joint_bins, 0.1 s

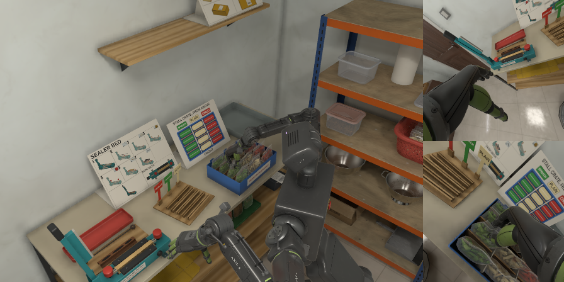R joints 94 85 -102 125 62 -62 54, 407 -351 118, -10 4 -99, 99 -11 -10, 1, tips 15 38 125, 21 54 125, 4 54 124, -10 40 66, -21 39 59. L joints 50 113 -15 131 107 -75 33, 307 359 345, 0 0 -100, -100 0 0, 96, tips 15 12 123, 21 -106 124, 4 -106 125, -13 -107 122, -28 -104 102. Torso joints 397. Base. Camera -59 1019 1361, 31 -74 -60, -93 -37 -4

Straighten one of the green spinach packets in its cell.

127 127 128 127 129 128 127 0 128 128 128 128 128 128 128 128 128 128 128 128 128 128 128 128 128 128 128 128 128 128 255 128 128 128 128 128 128 128 128 128 128 128 128 128 128 128 128 128 128 128
